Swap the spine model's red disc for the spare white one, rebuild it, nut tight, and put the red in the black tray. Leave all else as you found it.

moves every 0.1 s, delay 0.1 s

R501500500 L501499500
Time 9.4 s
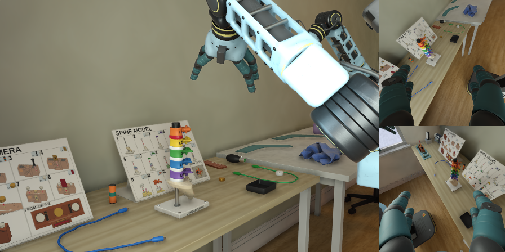C508 R582493558431567471467507594112t519434631i519566631m481566631r481434631e667514587 L520500456504564576595521478111t519566631i519434631m481434631r481566631e557514371

R501497500 L501497500
R501492500e500492500 L501492500e500492500
R502483499e500484500 L502484499e501483500
R502475499e499477500 L502475499e499477501
R502470499e497473500 L502470499e495476502
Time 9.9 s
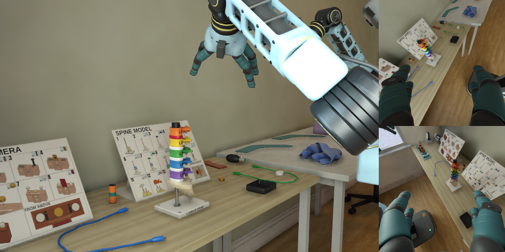C508 R582488558431567471467507594112t519434631i519566631m481566631r481434631e667510587 L520495456504564576595521478111t519566631i519434631m481434631r481566631e556510371

R501470500e498472500 L501469500e495475502
R501471500e499472500 L501470500e497473501
R501472500e500472500 L501471500e500472500
R502472499e500473500 L502472500e500472500
R502472499e500473500 L502472500e500473500
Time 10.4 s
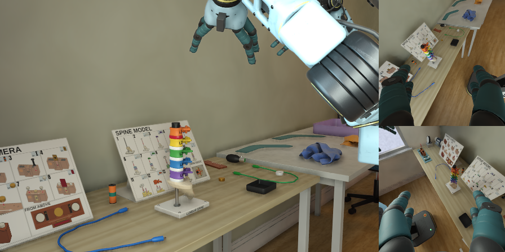C508 R582476558431567471467507594112t519434631i519566631m481566631r481434631e666500587 L520484456504565576595521478111t519566631i519434631m481434631r481566631e555500371

R502473500e500474500 L501473500e500473500
R501475500e501475500 L501475500e501474500
R501479500e502478500 L501479500e503476499
R501486500e503484501 L502486499e505481497
R502493499
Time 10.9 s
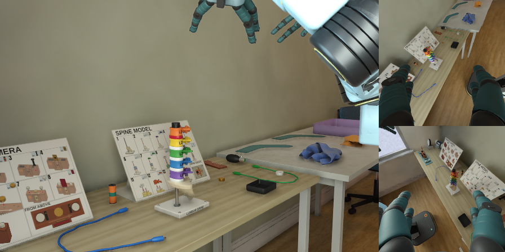C508 R582465558431567471467507594112t519434631i519566631m481566631r481434631e666487587 L520473456504564576595521478111t519566631i519434631m481434631r481566631e556487371

hold
hold
hold
R501499500 B501500500
L501499500 B507502500
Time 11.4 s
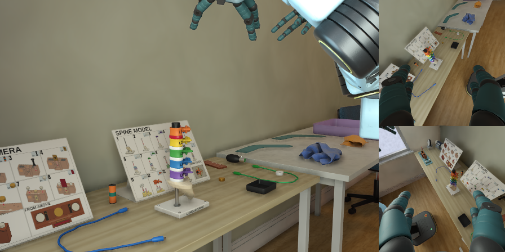C508 R582465558431567471467507594112t519434631i519566631m481566631r481434631e667487587 L520472456504564576595521478111t519566631i519434631m481434631r481566631e556486371

B516506500
B527509500
B537512500
B545515500
B550517500
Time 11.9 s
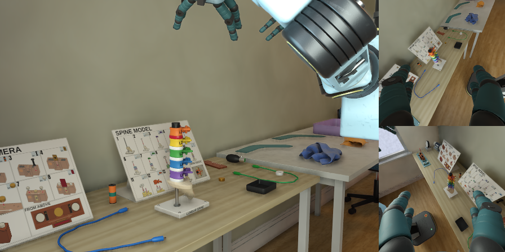C508 R567464565431567471467507594112t519434631i519566631m481566631r481434631e651487594 L505472463504564576595521478111t519566631i519434631m481434631r481566631e541486378

B553517500
B554517500
B552517500
B548516499
B542513499
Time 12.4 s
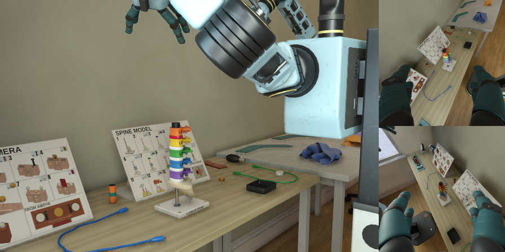C508 R538465577432567471467507594112t519434631i519566631m481566631r481434631e624487606 L476472476504565576595521477111t519566631i519434631m481434631r481566631e513486390

B534511500
B524508500
B513504500
hold
hold
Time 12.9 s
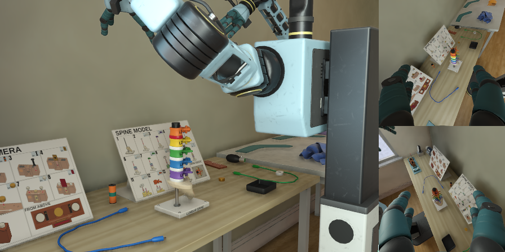C508 R527465582432567471467507594112t519434631i519566631m481566631r481434631e613486611 L465472480504564576595521477111t519566631i519434631m481434631r481566631e503486394

hold
hold
hold
hold
hold
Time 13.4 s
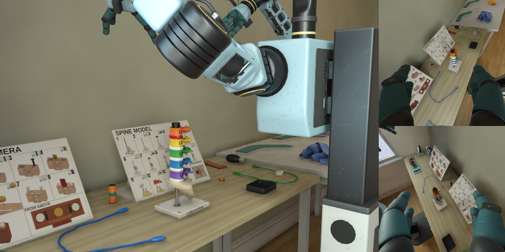C508 R528465582432567471467507594112t519434631i519566631m481566631r481434631e613487611 L465472481504565576595521477111t519566631i519434631m481434631r481566631e502486395

hold
hold
hold
hold
R500503500501499500500t500504500i500496500m500496500r500504500 L502503504499502501500t500495500i500505500m500505500r500495500
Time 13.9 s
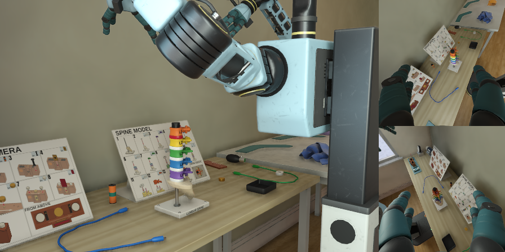C508 R528465582431567471467507594112t519434631i519566631m481566631r481434631e613487611 L466472480504564576595521478111t519566631i519434631m481434631r481566631e502486395

R501507499501498499500t500512500i500488500m500488500r500512500 L504506508497504502500t500488500i500512500m500512500r500488500
R501512499502497498500t500512500 L506511514495507504500t500488500i500512500m500512500r500488500
R500516499502496497500t500511500i500489500m500489500r500511500 L506515520493510506500t500489500i500511500m500511500r500489500
R499521499503495496500t500511500i500490500m500490500r500511500 L507520526492512508500t500489500i500511500m500511500r500489500
R499525498504493496500t500511500i500489500m500489500r500511500 L508524531490515509500t500489500i500511500m500511500r500489500
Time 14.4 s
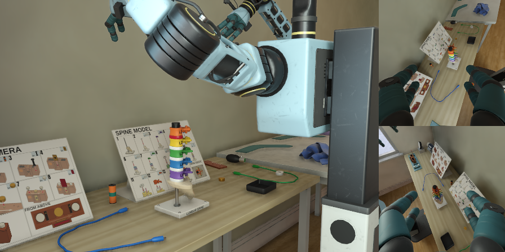C508 R528470581435570470463505593084t519451631i519551632m481551632r481449632e613488611 L467478487508571570591525465083t519549631i519449631m481449631r481551631e495487399

R498530497505492495500t500511500i500490500m500490500r500510500 L510527534489516509500t500489500i500511500m500511500r500489500
R498533497505491495500t500504500i500490500m500490500r500510500 L510528536489517509500t500489500i500511500m500511500r500489500
R498535498505491494500t500504500i500496500m500496500r500504500 L510529537489517510500t500489500i500511500m500511500r500489500
R498535497505491494500t500503500i500496500m500496500r500504500 L511528537488517510500t500488500i500511500m500511500r500489500
R498535497505491494500t500503499i500495499m500495499r500505499 L512527537488517510500t500495500i500511500m500511500r500489500e468515555
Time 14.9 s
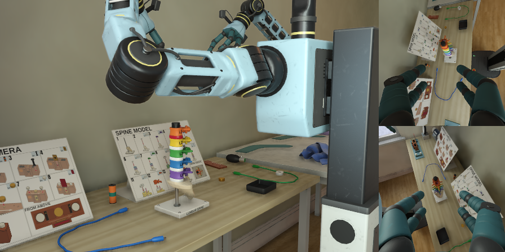C508 R526483581444576468453502588063t519461631i519540632m481540632r481460632e613492612 L471489500513582556577528442052t519533631i519464631m481464631r481536631e477497414

R499535497506490494500t500514497i500478496m500478496r500522496 L512527537488517510500t500496500i500505500m500505500r500495500e477504547
R499535497506490494500t500506499i500492499m500492499r500508499 L512528537488518511500i500502499m500502499r500498499e483496540
R498536497506490494500t500497500i500504500m500504500r500496500 L512529536488518511500t500492498i500509498m500509498r500491498e486493538
R497536496505491494500t500492501 L511529536489518510500t500499500i500502500m500502500r500498500e488493539
R497535496505491494500t500495501r500492501 L511529536489517510500t500501500e490493541
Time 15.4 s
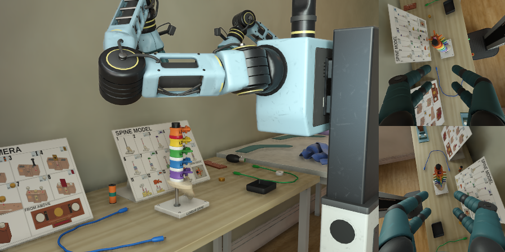C508 R525501579457584467440500580053t519465630i519534631m481534631r481467631e610498612 L476503518511593535551524418032t519524631i519475631m481475631r481525631e466499439

R497535496506491494500e494506501 L510529536489517510500e493490541
R498534497506491494500e491507500 L511529536489517510500e495487541
R499531497505492495500 L511529536489517510500e498487542
R499528497504492495500 L511529535489517510500e501485544
R499524497504494496500 L510529535489517510500e503487543
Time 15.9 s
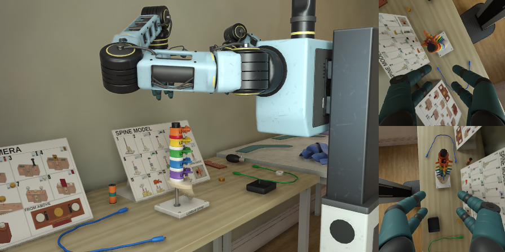C508 R524515578468590469430500571057t519463631i519537631m481537631r481463631e607501612 L480516534503599515525514404037t519527631i519473631m481473631r481527631e464494457

R499520498503495497500 L510527533489516509500e506484543
R499514498503496498500 L509524529491514508500e507488538
R500510498502497498500 L508521524493512507500
R500505498 L505516517495509505500
L503511512496506504500e505497517
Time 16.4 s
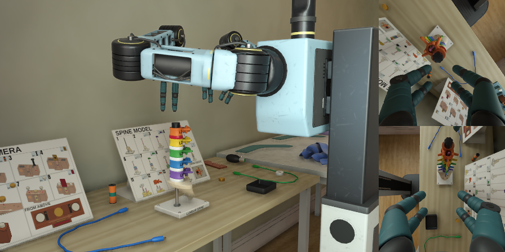C508 R523522578474592471426500567057t519463631i519537631m481537631r481463631e605503611 L483527546493600501504502400037t519527631i519473631m481473631r481527631e467490473

L502505506e504494511
hold
hold
hold
hold
R501500499
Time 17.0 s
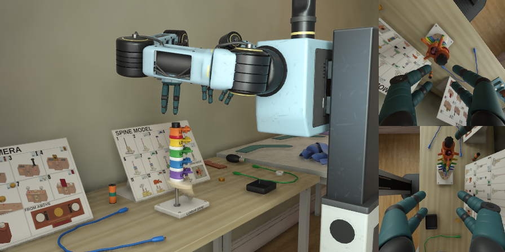C508 R523522578474592471426500567057t519463631i519537631m481537631r481463631e605503611 L483528548491600500501500400037t519527631i519473631m481473631r481527631e467488476

hold
hold
L501499498500501500500
hold
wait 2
L501506500500506500500
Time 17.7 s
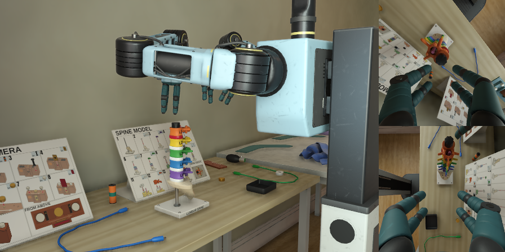C508 R523522578474592471426500567057t519463631i519537631m481537631r481463631e605503611 L484528547491600500500500400037t519527631i519473631m481473631r481527631e467488476

L501513501500511500500
L501520501500515500500
L501522500500515500500
L501520500501511500500
L501516499t500494500i500506500m500506500r500494500
